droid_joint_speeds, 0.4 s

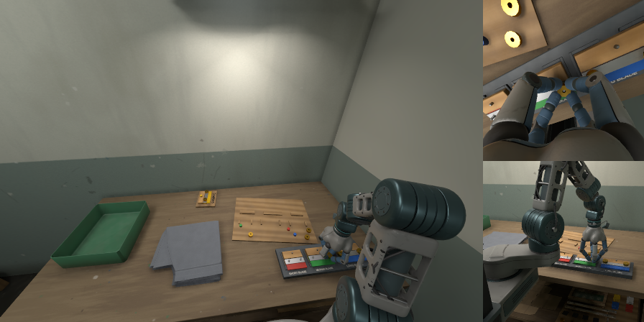R joints 67 -39 12 135 0 33 134, 372 -278 57, 0 0 -100, -95 -32 0, 18, tips 0 -16 156, 17 0 156, 0 21 158, -19 0 157. Torso joints 578. Base. Camera 30 152 773, 85 -10 -52, -12 -99 0

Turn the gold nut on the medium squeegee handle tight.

[0.00, 0.00, 0.00, 0.00, 0.00, 0.00, 0.01, 0.87, 0.000, -0.048, 0.023, 0.070, -0.005, 0.040, 0.003, 0.087, 0.051, -0.079, -0.005, 0.045, 0.000, 0.000, 0.000, 0.000]
